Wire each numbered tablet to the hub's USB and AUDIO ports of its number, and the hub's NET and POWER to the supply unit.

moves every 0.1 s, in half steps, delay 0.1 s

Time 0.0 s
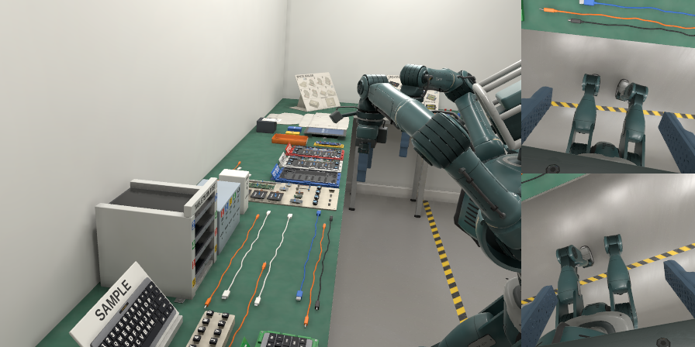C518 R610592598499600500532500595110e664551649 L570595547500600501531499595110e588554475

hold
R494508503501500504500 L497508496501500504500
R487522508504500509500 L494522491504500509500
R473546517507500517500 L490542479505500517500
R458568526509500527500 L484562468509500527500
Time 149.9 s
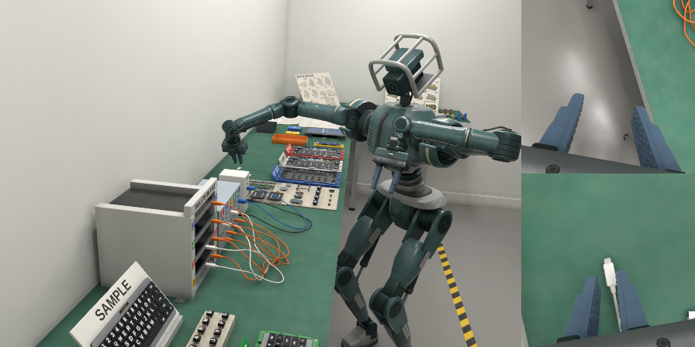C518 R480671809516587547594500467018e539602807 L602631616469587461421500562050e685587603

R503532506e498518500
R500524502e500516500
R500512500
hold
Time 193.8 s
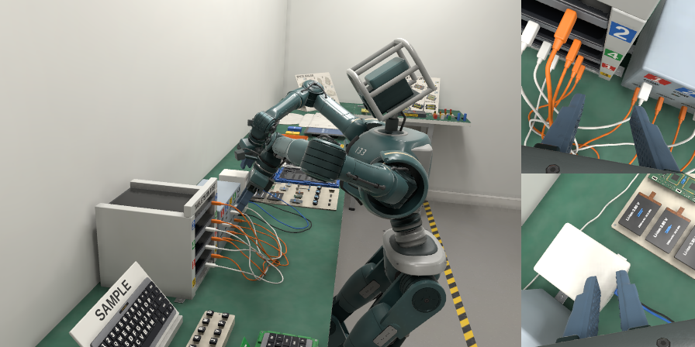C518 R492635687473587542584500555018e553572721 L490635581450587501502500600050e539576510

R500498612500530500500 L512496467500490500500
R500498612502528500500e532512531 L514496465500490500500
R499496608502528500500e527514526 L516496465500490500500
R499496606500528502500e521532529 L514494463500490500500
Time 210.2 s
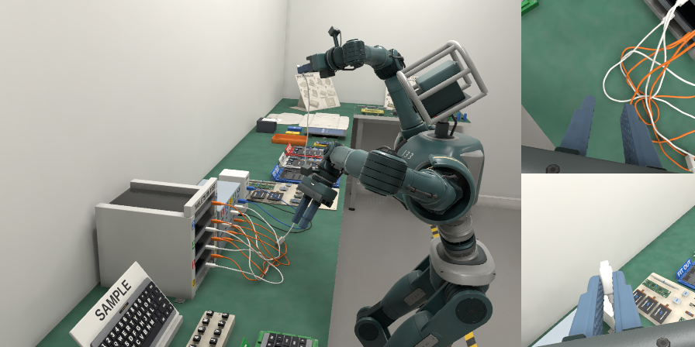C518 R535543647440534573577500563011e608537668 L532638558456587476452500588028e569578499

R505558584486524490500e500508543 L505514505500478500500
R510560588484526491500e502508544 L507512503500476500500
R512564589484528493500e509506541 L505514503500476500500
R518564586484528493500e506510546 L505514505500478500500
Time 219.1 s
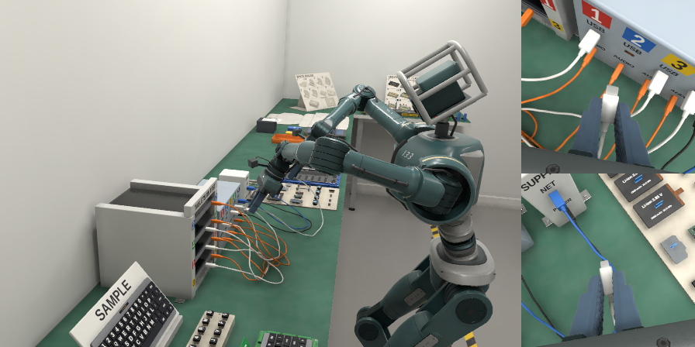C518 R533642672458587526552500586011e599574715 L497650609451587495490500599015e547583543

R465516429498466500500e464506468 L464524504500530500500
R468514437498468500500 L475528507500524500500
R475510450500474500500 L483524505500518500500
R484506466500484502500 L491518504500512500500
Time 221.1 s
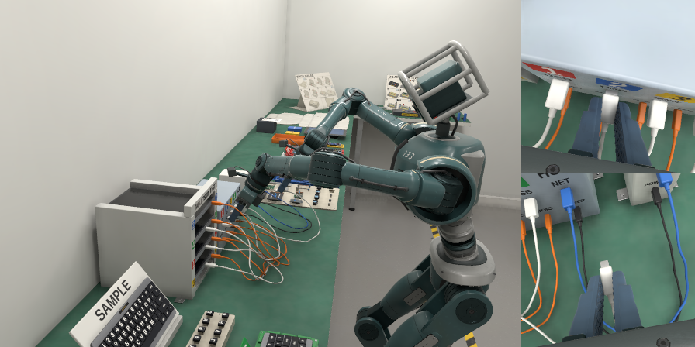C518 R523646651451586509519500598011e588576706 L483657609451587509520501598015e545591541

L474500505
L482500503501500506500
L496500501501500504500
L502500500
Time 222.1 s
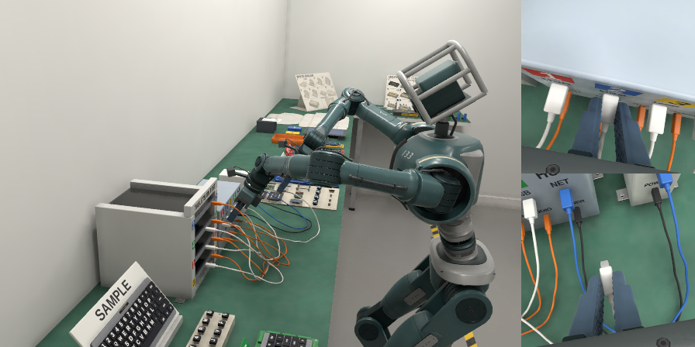C518 R523646651451587509519500598011e588575706 L482657610450586509520501598015e545590541

hold
hold
hold
R500498498 L502496500
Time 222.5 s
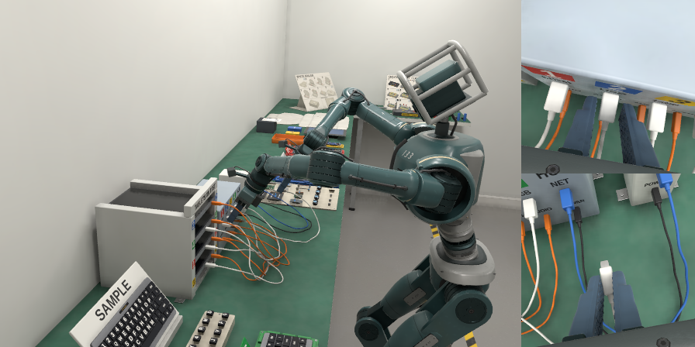C518 R523646651451587509519500598011e588575706 L483657609450586510520501598025e545590541

R499494494 L508490499
R496490487 L519482493500500500495
R492484477 L532476484
R488476468 L551476477
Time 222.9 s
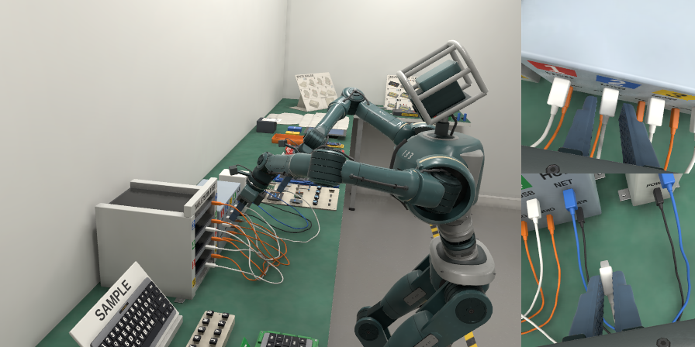C518 R522645650451587509519500598011e588575705 L485655609450586510520501598021e546589539

R485470460 L567478466
R482466455 L575480454
R483464448 L572480446
R482462444 L562476438
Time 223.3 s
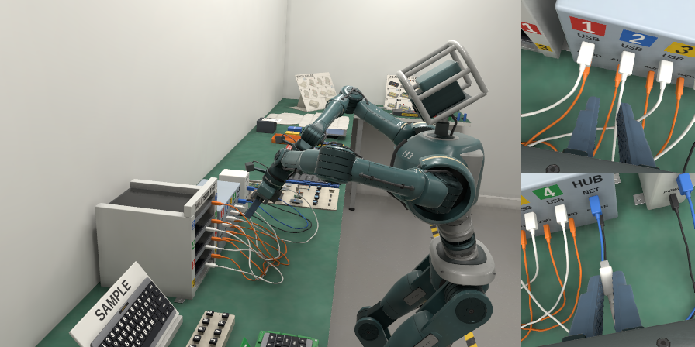C518 R519639642451587509520500598011e584573698 L499650602450586510520500598020e550583528

R480460445 L552468430
R480462447 L543460423e549482420
R483466450 L536456418500500498500
R484470458 L531458423
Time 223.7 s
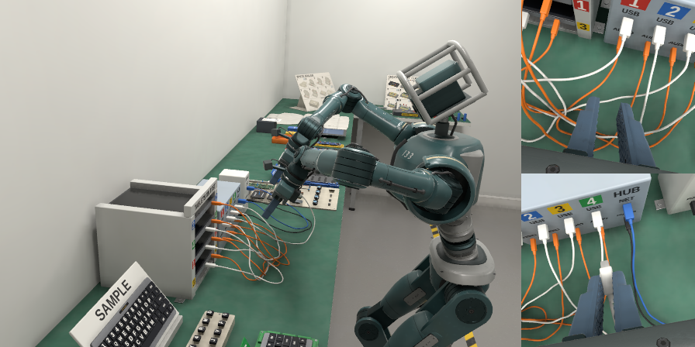C518 R515630630451587510520500598011e580570687 L511643587450586510520500598020e558580511

R486474466 L524462431
R489482475 L519470446500498498500
R495488485 L512480465
R497494492 L507490482
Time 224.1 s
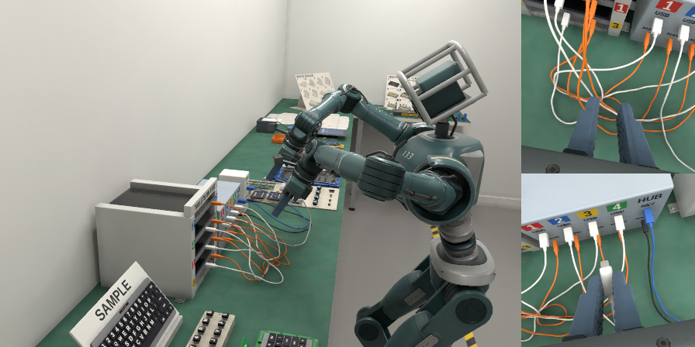C518 R513625622451587509519500598011e578569680 L517635572450586510519500598020e569581497

R497498496
hold
R500500500
Re503492495 L500500500
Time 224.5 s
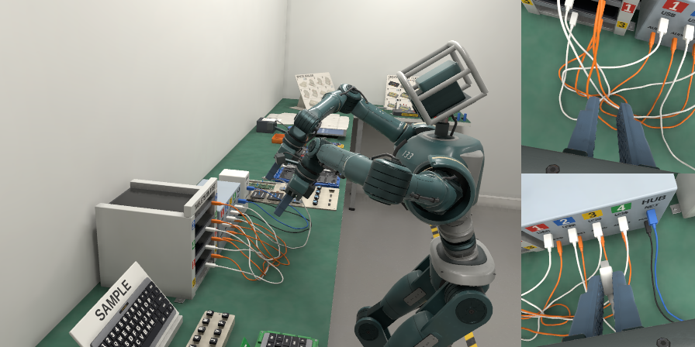C518 R512624621451587509519500598011e578569679 L518633570451586510519500598020e571581495

hold
hold
hold
B500501500
B500504500
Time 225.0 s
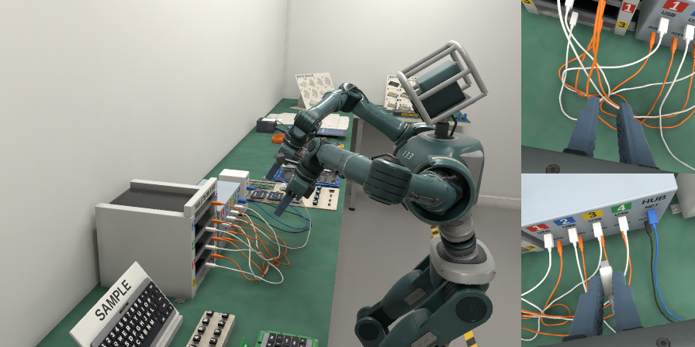C518 R512624621451587509519500598011e579568678 L518633570451587510519500598020e571581495

B500508500
R500500498502500500500 B500512500
B500516500
R500500500 B500520500
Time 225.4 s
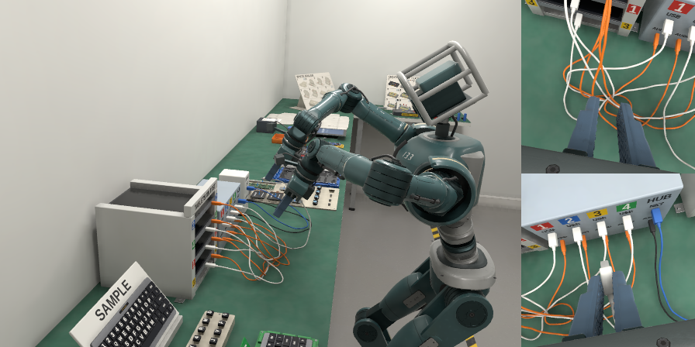C518 R511624618451587510519500598011e578568675 L517633567451586510519500598020e571581491

B500523500
B501526500
B501529500
B500532501
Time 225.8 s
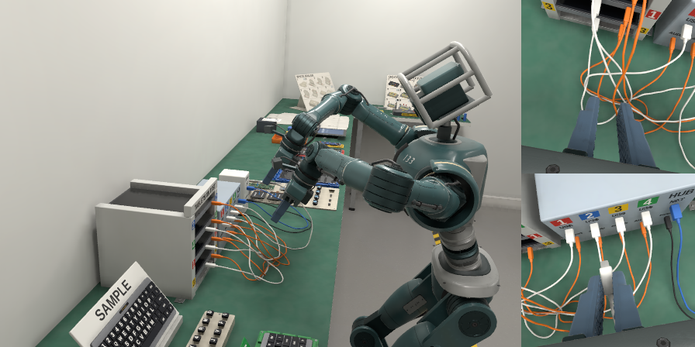C518 R509624608451587510519500598011e576568665 L515633557451586510519500598020e568581482

B500534501
B500536500
R500500500 B500537500
B500537500
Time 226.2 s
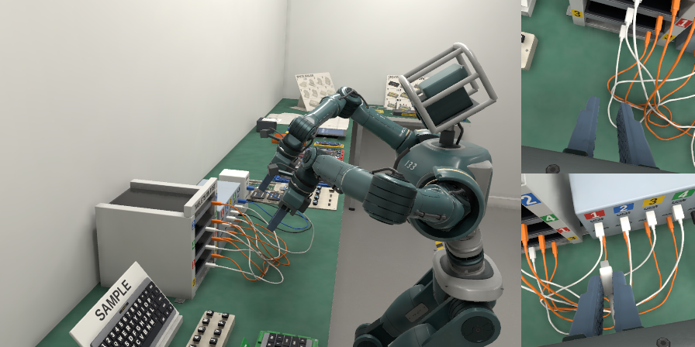C518 R506624593451587510519500598011e573568650 L512633542451586510519500598020e566581467

B500537500
B500537500
B500536500
B500535500
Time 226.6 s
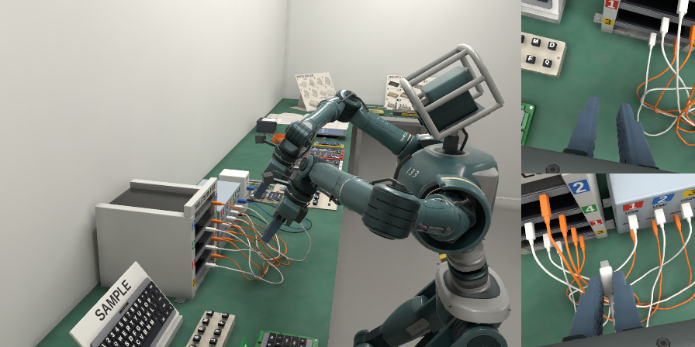C518 R503624577451587510519500598011e569568634 L509633526451586510519500598020e562581451

B500534500
B500532501
B500529501
B500527500
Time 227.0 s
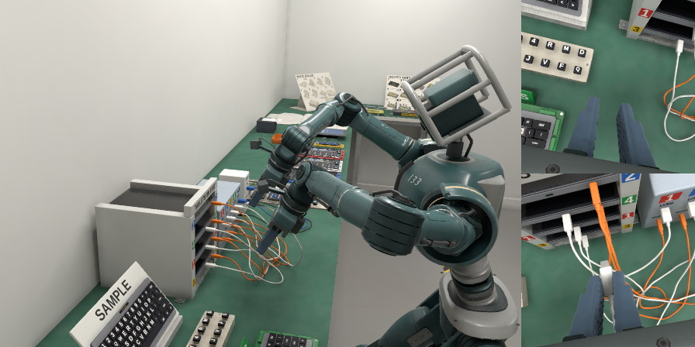C518 R500624562451587510519499598011e566568619 L506633511451586510519500598020e559581436

B500524500
B500520500
B500516500
B500512500
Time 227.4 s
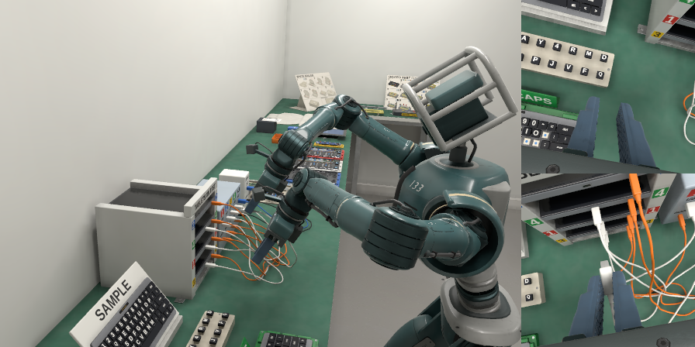C518 R498624551451587510519499598011e564568609 L504634500451586510519500598020e557581425

B500508500
hold
hold
R498500502
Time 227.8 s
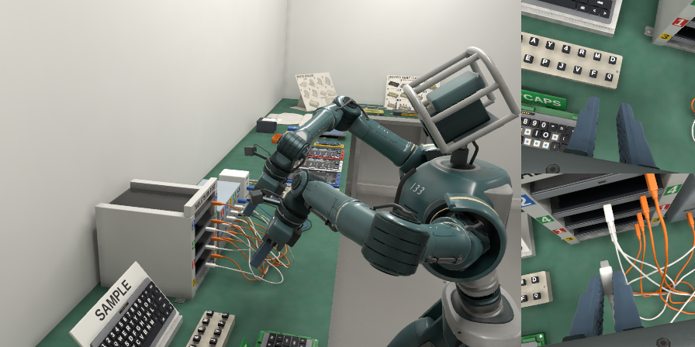C518 R497624547451587510519499598011e563568605 L503634497451586510519500598020e557581422

R489502504 L500502502
R477504506 L501506504
R458508514 L499508506
R438508519 L499506506
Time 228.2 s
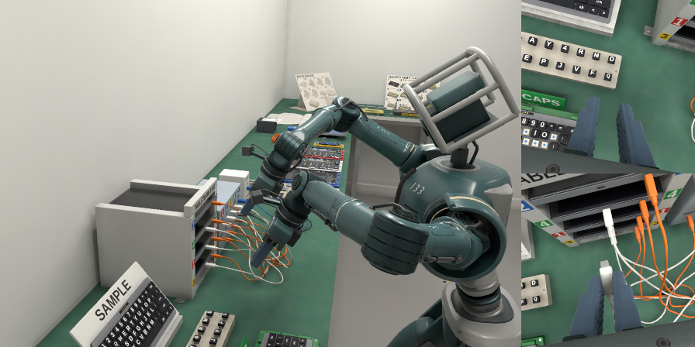C518 R495624549451587510519499598011e563569605 L503634498451586510519500598020e556581422

R429510523 L501506504
R433510522 L501508504500502500500
R450506517498500502500 L501506504
R469504510 L501506504
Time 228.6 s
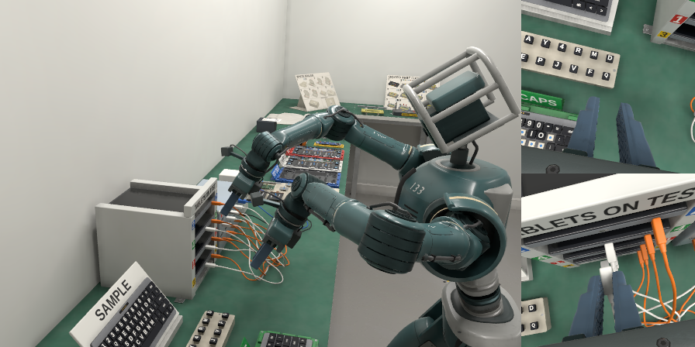C518 R480627553452587510519500598011e559575602 L503635499451586510519500598020e555582423

R485502505
hold
hold
hold
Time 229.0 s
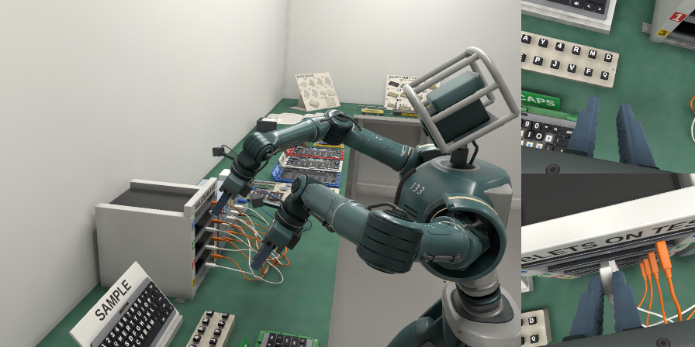C518 R476627555451587509519500598011e558577600 L503636499451587510519500598020e555582423

hold
hold
R500498498
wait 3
R498498502
R497496505500500502500
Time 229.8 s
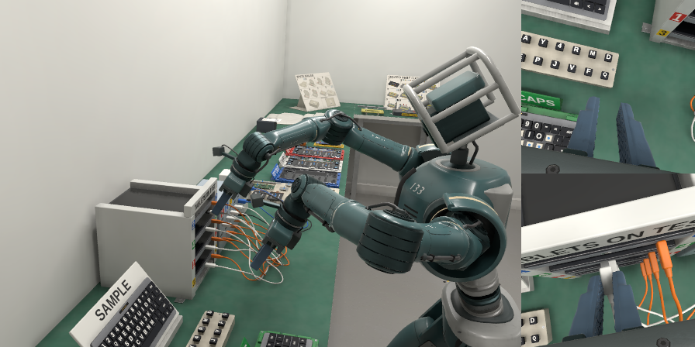C518 R476627554451587509519500598011e558577600 L503636499451586510519500598020e555582423

R491496506
R487498506500500502500
R483502505
R478502504500500502500
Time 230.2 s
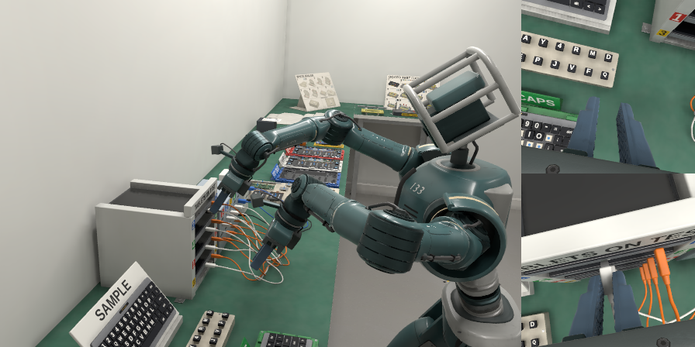C518 R474626556450586509519500598011e558577600 L503636499451586510519500598020e555582423

R472502505
R467502506 L496502499
L496502499
R478502504
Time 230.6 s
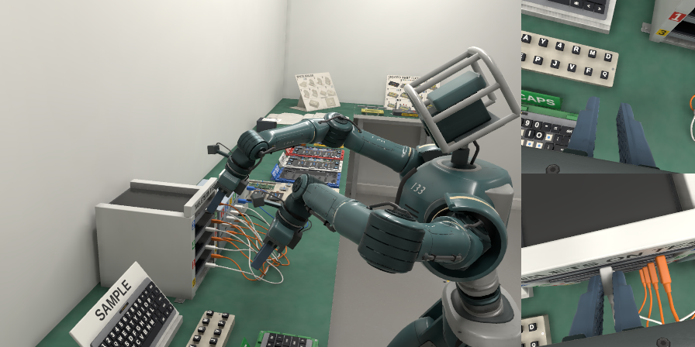C518 R473626556452587510520500598011e557579598 L504636499451586510519500598020e555582423

R490500502
R502500498499500504500
R504500497
R504500497
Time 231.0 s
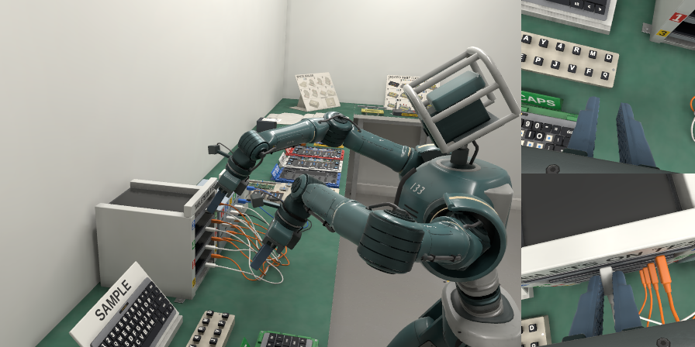C518 R473626556450586510520500598011e557578599 L503636499451586510519500598020e555582423

hold
hold
R504500497500498498510
R504500497500498498509
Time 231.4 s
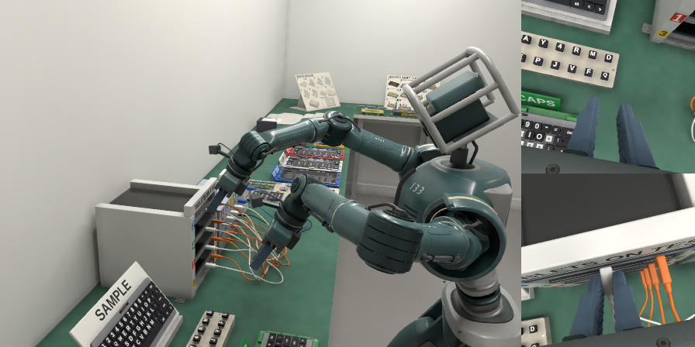C518 R473626556450586510520500598012e557578599 L503636499451587510519500598020e555582423

hold
hold
R502496500 L500498500
R508490499 L500496498
R520482498500500500520 L499494492
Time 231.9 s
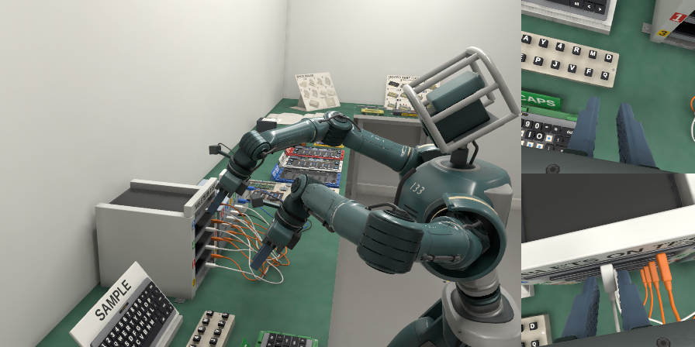C518 R473626556450586509519500598020e557578599 L503636499451587510519500598020e555582423

R536476498 L498490488
R559474498 L498486486500500500520
R579480498 L498484486
R593488499e536456542 L498484486
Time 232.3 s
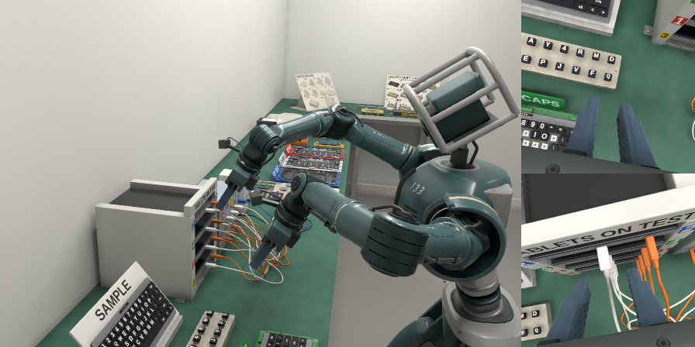C518 R481621555450586509519500598040e560573604 L502634497451587510519500598025e557582422

R604492500500502498500 L497484484
R600496500 L497484484
R589498500 L498486486
R569498500502500498500 L498490488
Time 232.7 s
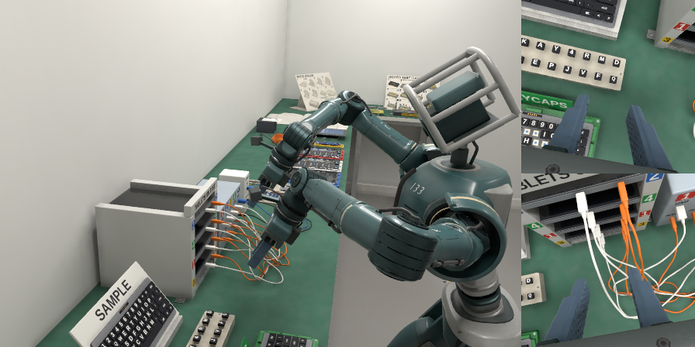C518 R503619555450586509519501598040e568564614 L502630494451586510520500598040e559582419

R547498500 L499492492
R526500499 L497496496
hold
hold
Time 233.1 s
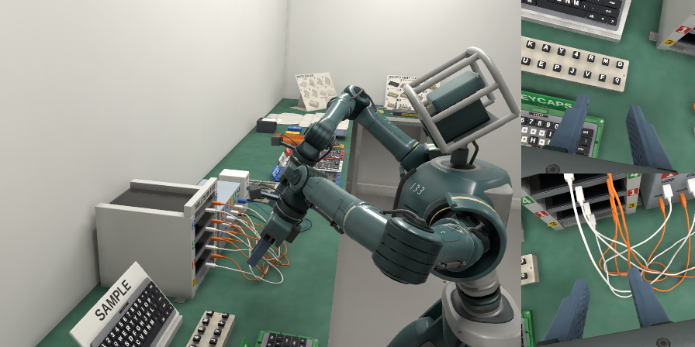C518 R514619555450586510519500598040e572561617 L502629492451587510519500598040e560583418

hold
hold
hold
hold
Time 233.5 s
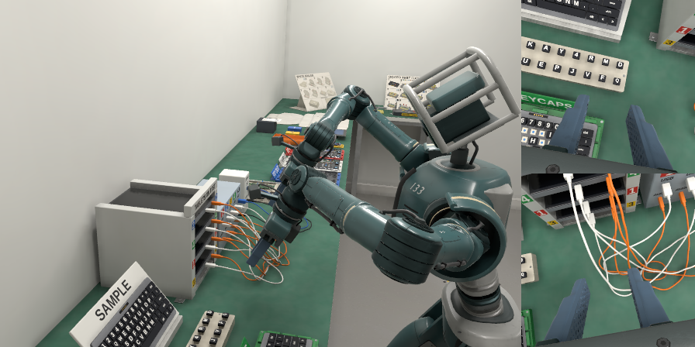C518 R514619555451586510519500598040e572561617 L501629492451587510519500598040e560583418

hold
hold
hold
hold
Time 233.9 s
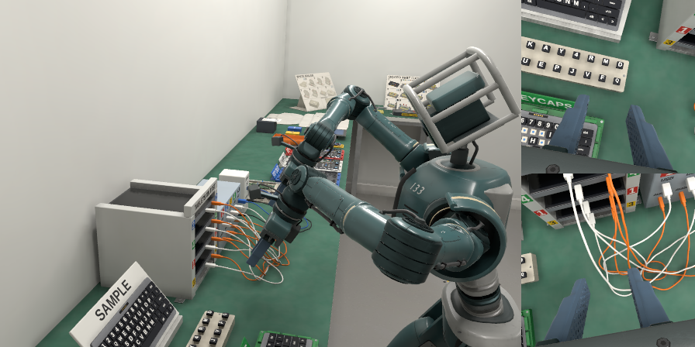C518 R514619555451586510519500598040e572561617 L501629492451587510519500598040e560583418

done
